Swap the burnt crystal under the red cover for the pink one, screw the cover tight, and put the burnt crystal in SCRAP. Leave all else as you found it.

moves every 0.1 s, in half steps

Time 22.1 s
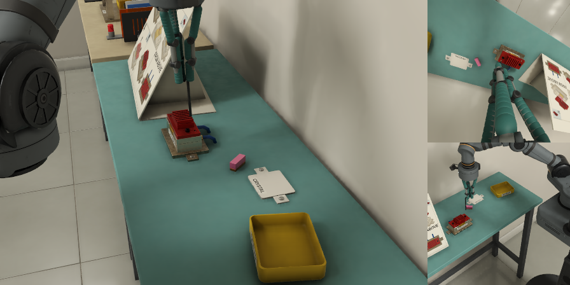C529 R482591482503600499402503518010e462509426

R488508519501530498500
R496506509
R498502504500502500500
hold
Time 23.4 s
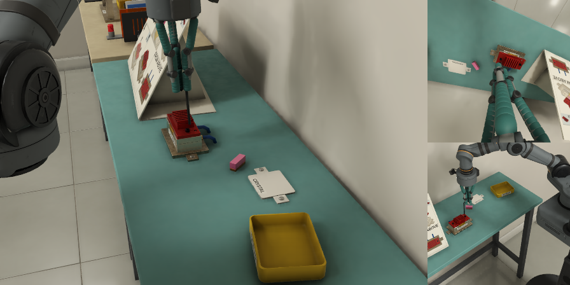C529 R481597484503600499403504523010e461513430

R500514500
R500504500
hold
hold
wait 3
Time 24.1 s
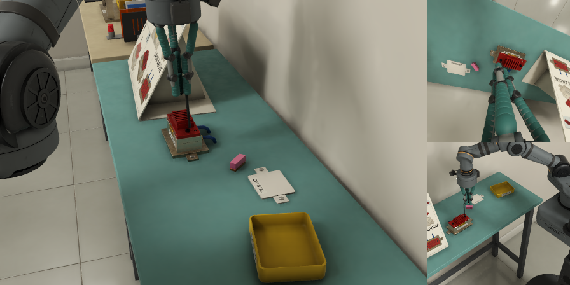C529 R481599484503600499403504523010e461514430

R500506500
R500512500
R500510500
hold
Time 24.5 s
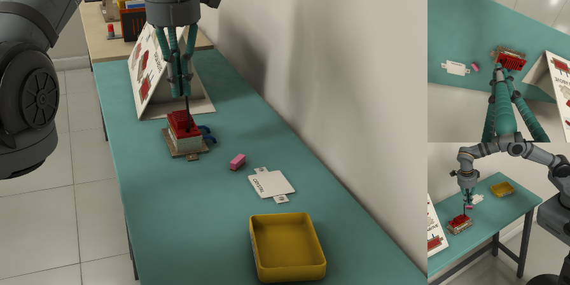C529 R481599484504600499403504523010e461515430

hold
R502502501
R502496501
hold
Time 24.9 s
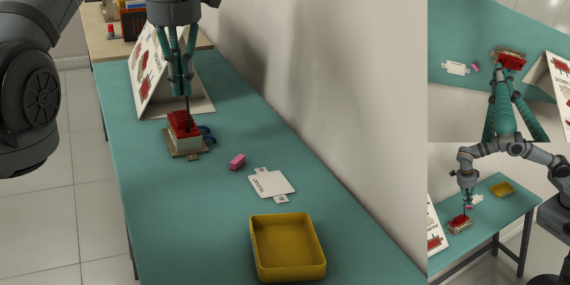C529 R481599485503600499403503523010e461515430

R500498500
R500504500
R500508500
R500506500
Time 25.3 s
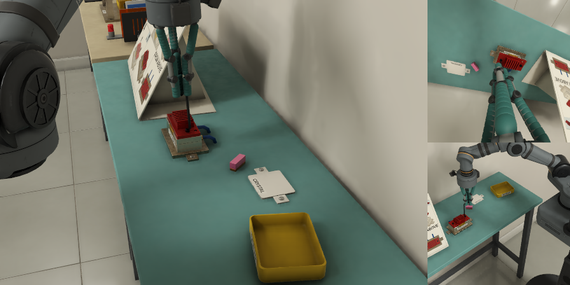C529 R481599484503600499403504523010e461515430

R500506500
hold
hold
R499500502499508502500
R499492502499514502500
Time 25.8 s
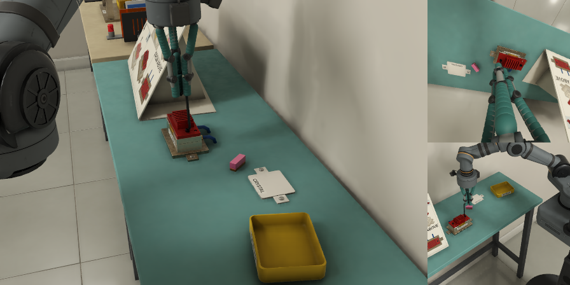C529 R481599485503600499404503527010e461515430

R497478501498510499500
R494470499
R473478496
R457490492
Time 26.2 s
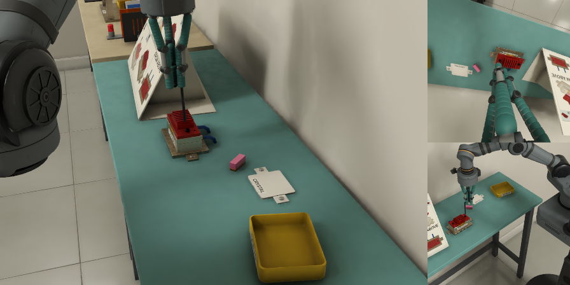C529 R477595484503600498405504530010e460512429

R459496493
R471500495
R488502496
R498500499
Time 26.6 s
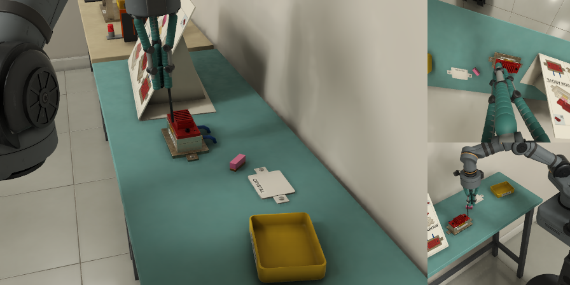C529 R472594483504600498405504530010e456510428

hold
hold
hold
R516500504501500503500
R533502505499498506500
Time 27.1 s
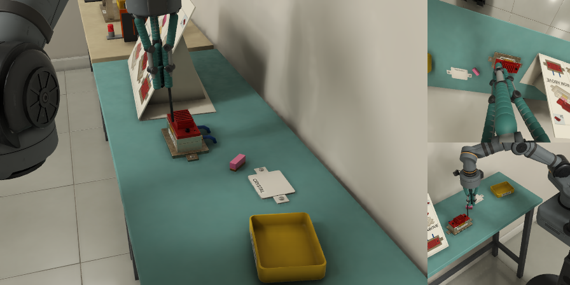C529 R473594483503600498405503530010e457511428

R541508507500498509500
R538514508501500507500
R522518504
R506518501500500500500
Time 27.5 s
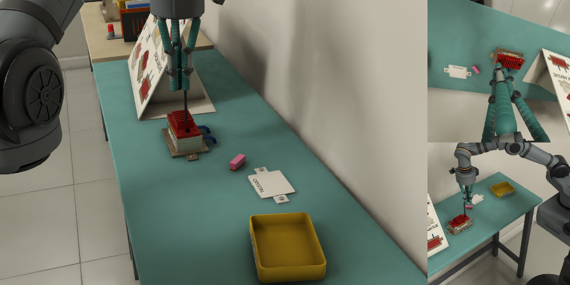C529 R480597485497600498404498529010e463514431

R500510500
hold
R500502500
hold
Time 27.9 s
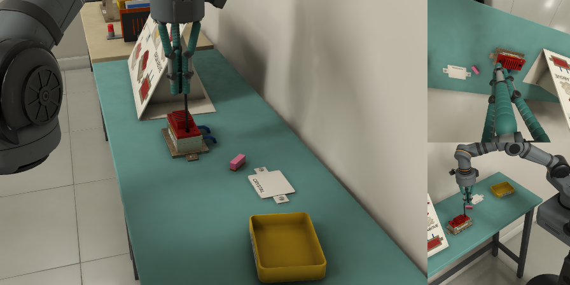C529 R480598485498600498404499529010e463515431

hold
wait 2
R501502498
R503504499
R501506498
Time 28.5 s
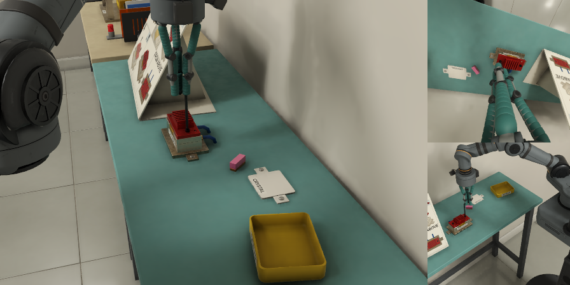C529 R480599484498600498404499529010e463515431

R500508500
R500506500
hold
hold
R500502500
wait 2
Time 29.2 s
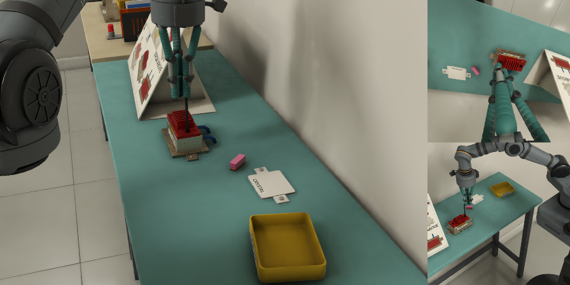C529 R480600484498600498404499529010e463515431

hold
R502502501500496500500
R504502500500482500500
R505500498500466500500
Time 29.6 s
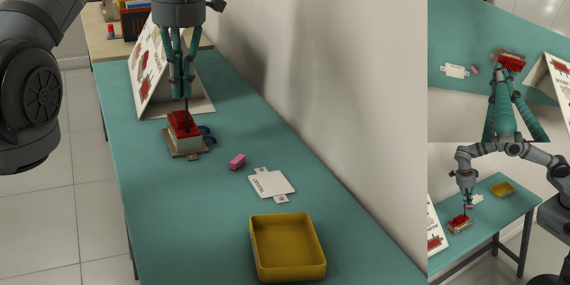C529 R481600484498600497402498520010e464515431

R508500497500458500500
R507500499500458500500
R509500500500458500500
R509500500500458500500
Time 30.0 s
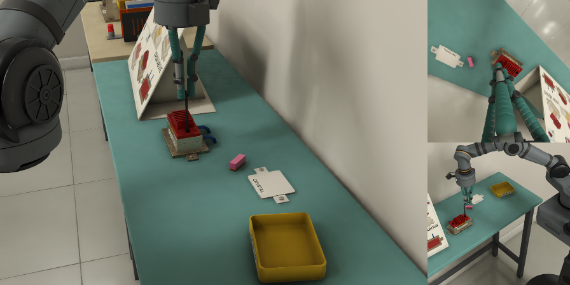C529 R483600484499600497401498488010e464515432

R509500500500458500500
R508500502500460500500
R508500502500460500500
R508500502500458500500
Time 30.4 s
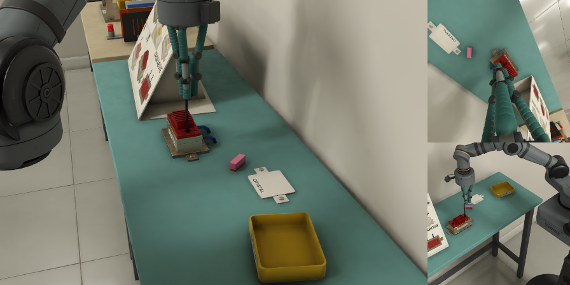C529 R484600484500600497410498457010e465514432

R507500504501458498500
R507500504501458498500
R507500504500458500500
R507500504500462500500e503506504
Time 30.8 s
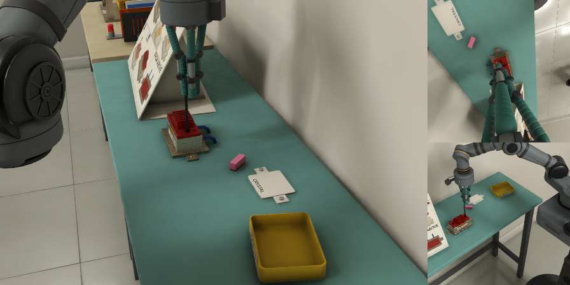C529 R486600485501600497428499431010e465514433

R504502502500478500500
hold
hold
R500502500
hold
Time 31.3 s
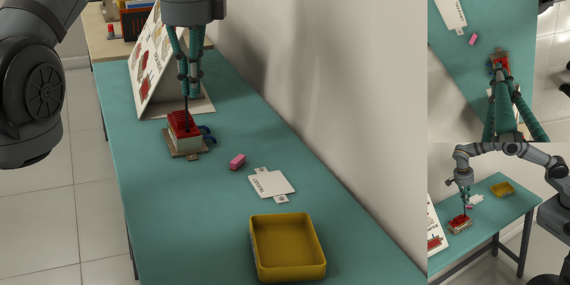C529 R486600485501600497432499426010e465515433

hold
R503500504500476500500
R507500508500450500500
R508500511500428500500
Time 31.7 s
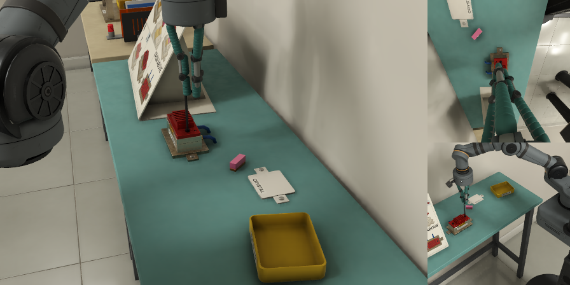C529 R487600486502600497453498412010e465514434

R508500515500412500500
R504500518500400500500
R503500521500394500500
R498500521502392501500
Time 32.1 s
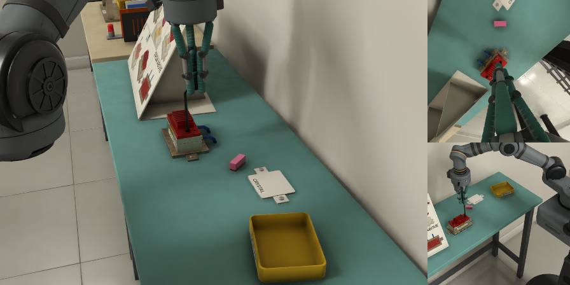C529 R488600490503600499527498404010e465514437

R495500520502392501500
R491498518502390501500e496504503
R487498516502390501500
R485498513502392501500
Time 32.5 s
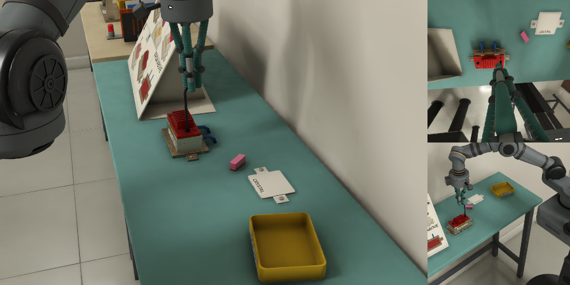C529 R485600494502600502589499455010e464514438

R484500510502392501500
R482500504500390500500
R481500502500390500500
R479500496500390500500
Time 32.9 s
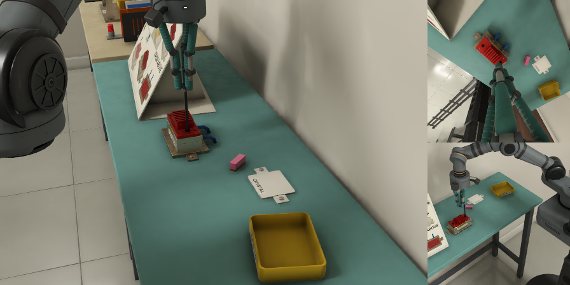C529 R481600495501600503593498535010e462512438

R481500493500390500500
R484500487499390502500
R487500485499390502500e501500494
R491500482500392500500
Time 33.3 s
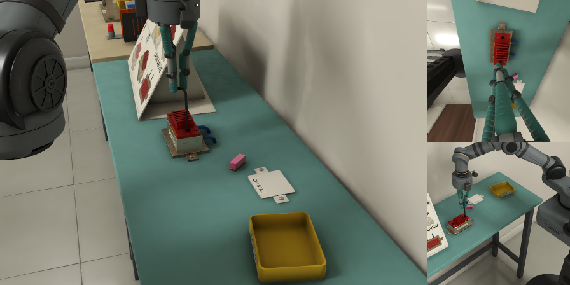C529 R478600492498600503537498593010e462511436

R494500481500394500500
R498500481498400499500
R501500485498410499500
R502500487500430500500
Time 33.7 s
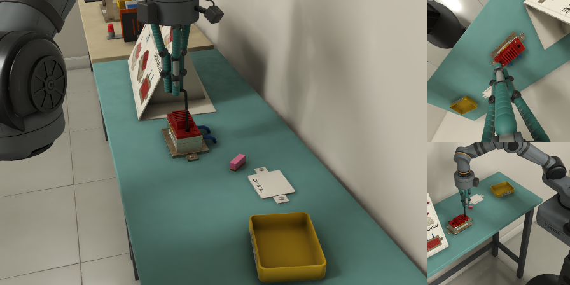C529 R477600488497600500467498594010e461509435

R503500490501452498500
R503500495501474498500
hold
hold
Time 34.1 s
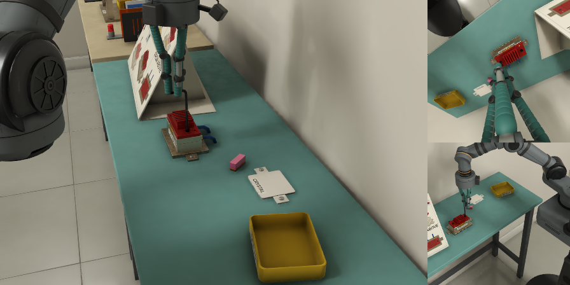C529 R478600487497600500452498587010e462508434

R502500501500500500500
hold
hold
R501492503500508500500
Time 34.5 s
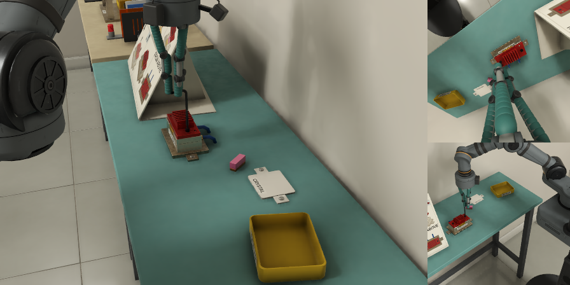C529 R478600487497600500452498588010e462508434

R500486504500518500500
R499490506500532500500
R498498508500550500500
R498500513500570500500
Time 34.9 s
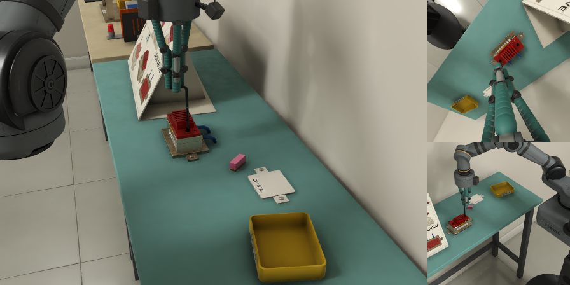C529 R478598489497600501481498598010e462508434

R501500516500588500500
R504500518500600500500e502512505
R507500517500606500500
R511500514500608500500
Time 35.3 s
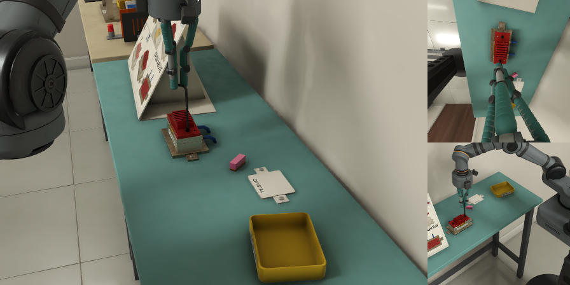C529 R479598492498600503554498584010e462510436

R513500513501610498500
R517500511501610498500
R519500507501608498500
R520500501500610500500
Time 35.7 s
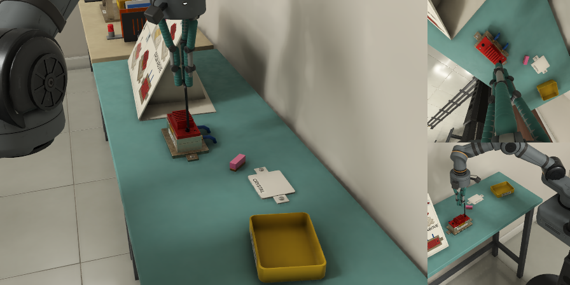C529 R482598494502600504599498517010e462511437

R519500498500610500500e507514504
R518500496500610500500
R516500490500610500500
R514500485501610498500
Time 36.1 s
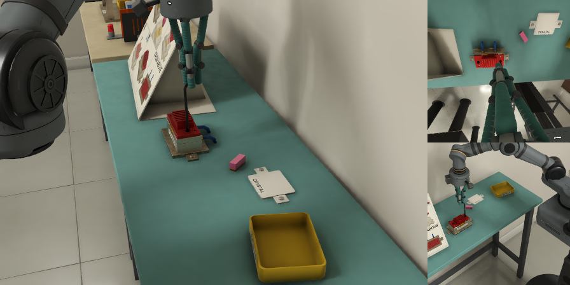C529 R486598493503600502578498438010e464513437

R513500484499608497500
R506500483498608499500
R504500482500610500500
R501500480500610500500e505508489
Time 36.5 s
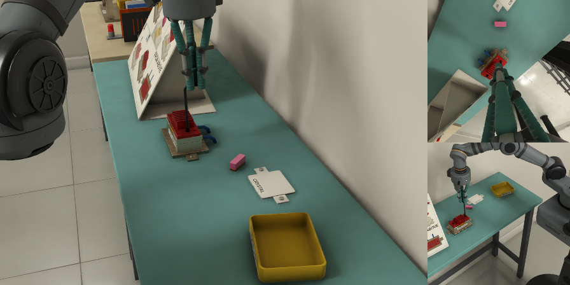C529 R488598489504600498507498400010e464513436

R496500480500610500500
R491500482498610499500
R487500485498610499500
R484500487500610500500
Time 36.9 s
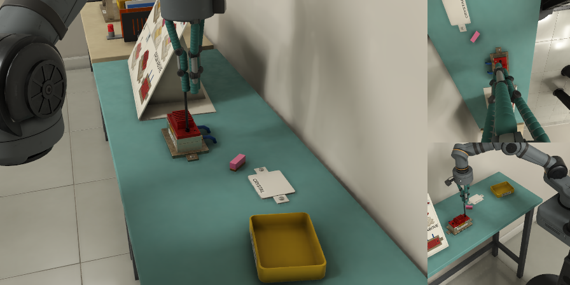C529 R486598485501600496431498428010e465514434

R483500489500608500500
R484500492500600500500
R486500497498590499500
R487500498498570499500
